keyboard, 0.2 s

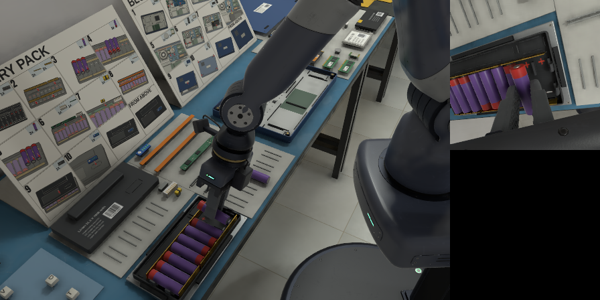R -27 635 530, -24 96 -15, 50 26 83, 17. Camera 687, -1 68 74, 100 1 0

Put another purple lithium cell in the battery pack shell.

> f6 w1 e1 l1 x17
